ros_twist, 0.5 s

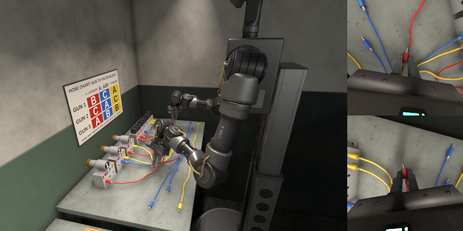R 494 -375 928, 17 -27 -95, -85 -53 0, 15. L 428 183 926, 19 19 -96, 82 -58 5, 15. Base. Camera 118 874 1512, 27 -88 -39, -96 -28 -2

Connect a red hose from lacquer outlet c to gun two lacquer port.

right_twist: {linear: {x: 0.113, y: 0.256, z: 0.001}, angular: {x: -0.01, y: 0.00, z: 1.04}}
right_gripper: {position: 0.000}
left_twist: {linear: {x: 0.192, y: 0.019, z: 0.003}, angular: {x: 0.03, y: 0.04, z: -0.87}}
left_gripper: {position: 0.000}
cmd_vel: {linear: {x: 0.000, y: 0.000}, angular: {z: 0.000}}
